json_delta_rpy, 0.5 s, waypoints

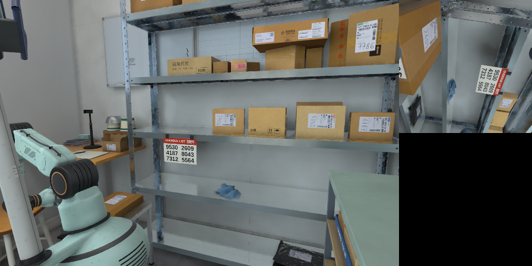R 410 -264 661, -10 -99 -10, -40 -6 92, 142, tips 0 -82 147, 71 41 146, -71 41 147. Base. Camera -786 551 1169, 44 -89 -15, -90 -44 -2

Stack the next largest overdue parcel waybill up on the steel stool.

{"arm": {"position": {"x": 43.4, "y": 40.5, "z": 199.1}, "rotation": {"roll": -2.1, "pitch": -19.3, "yaw": -9.9}, "thumb": {"thumb_x": 0.0, "thumb_y": 0.6, "thumb_z": 0.0}, "index": {"index_x": -0.3, "index_y": 0.5, "index_z": 0.1}, "middle": {"middle_x": -0.1, "middle_y": 0.3, "middle_z": 0.2}}, "base": {"forward": -0.1, "left": -0.2, "turn_left": 0.0}}
